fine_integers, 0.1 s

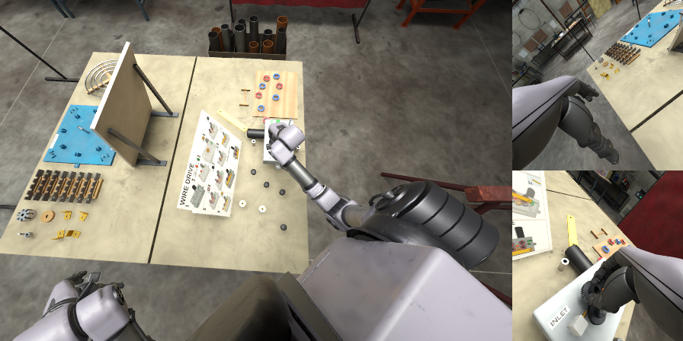R 443 -357 111, 0 1 -100, 91 -42 0, 15, tips 14 29 124, 21 59 125, 5 60 125, -12 42 56, -28 40 51. L 380 394 288, 0 0 -100, -78 -63 0, 96, tips 15 12 123, 26 -105 124, 5 -106 125, -16 -106 122, -40 -102 103. Base. Camera 199 -34 842, 24 -21 -95, -66 -75 0
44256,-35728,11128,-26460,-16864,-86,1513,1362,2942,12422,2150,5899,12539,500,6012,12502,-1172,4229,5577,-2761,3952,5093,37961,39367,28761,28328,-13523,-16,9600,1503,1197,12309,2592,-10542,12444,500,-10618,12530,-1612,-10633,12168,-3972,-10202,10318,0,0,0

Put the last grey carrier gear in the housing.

44249,-35721,10725,-26463,-16861,-86,21,1762,5042,11722,2062,4831,12158,500,5111,12102,-1172,4329,5577,-2761,4052,5093,37983,39353,28733,28301,-13537,-21,9600,1501,1197,12309,2592,-10542,12444,500,-10618,12530,-1612,-10633,12168,-3972,-10202,10319,18,-17,0
